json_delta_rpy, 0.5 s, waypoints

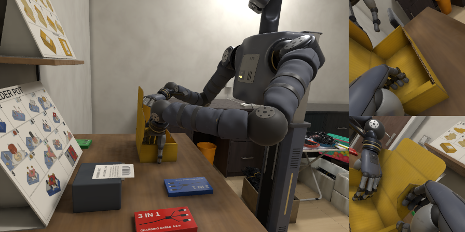R 502 -121 900, 37 37 -85, 61 60 52, 30, tips 15 24 124, 22 70 126, 4 69 125, -12 70 121, -27 71 109. L 491 64 796, 1 -2 -100, -6 100 -2, 71, tips 15 -4 125, 21 -90 125, 4 -89 125, -13 -89 121, -28 -91 108. Base. Camera 621 859 1133, -23 -95 -22, -97 22 5

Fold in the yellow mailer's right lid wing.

{"right": {"position": {"x": 4.7, "y": 27.8, "z": 0.2}, "rotation": {"roll": -2.5, "pitch": 2.4, "yaw": -19.4}, "grip": 0.32, "thumb": {"thumb_x": -0.1, "thumb_y": 0.1, "thumb_z": 0.0}, "index": {"index_x": -0.7, "index_y": 1.4, "index_z": -0.2}, "middle": {"middle_x": 0.1, "middle_y": 0.6, "middle_z": 0.1}, "little": {"little_x": -0.1, "little_y": 0.1, "little_z": 0.0}}, "left": {"position": {"x": -0.2, "y": 3.3, "z": -10.7}, "rotation": {"roll": 1.8, "pitch": 0.7, "yaw": 0.2}, "grip": 0.52, "thumb": {"thumb_x": 0.0, "thumb_y": -9.7, "thumb_z": 0.0}, "index": {"index_x": 0.0, "index_y": 7.2, "index_z": 0.0}, "middle": {"middle_x": 0.0, "middle_y": 4.0, "middle_z": 0.0}, "ring": {"ring_x": 0.0, "ring_y": 8.5, "ring_z": 0.0}, "little": {"little_x": 0.1, "little_y": 8.0, "little_z": 1.0}}, "base": {"forward": -0.2, "left": 0.0, "turn_left": 0.0}}
